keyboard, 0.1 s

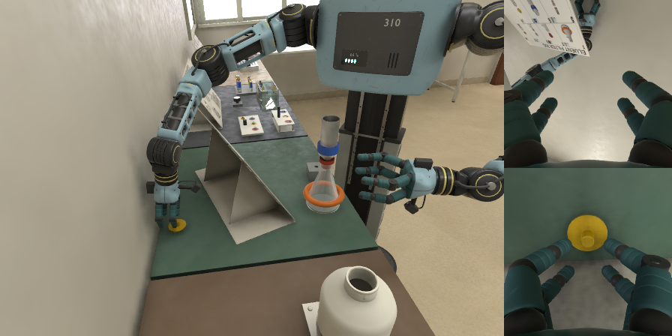R -274 570 632, -15 99 -2, 9 -1 -100, 34, tips 19 -25 131, 19 25 131, -19 25 131, -19 -25 131. L 227 374 524, -98 0 21, -21 0 -98, 76, tips 19 46 131, 19 -46 131, -19 -47 131, -19 46 131. Base. Camera 613, -3 54 84, 100 6 0

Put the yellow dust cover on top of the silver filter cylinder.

R> f2 x1
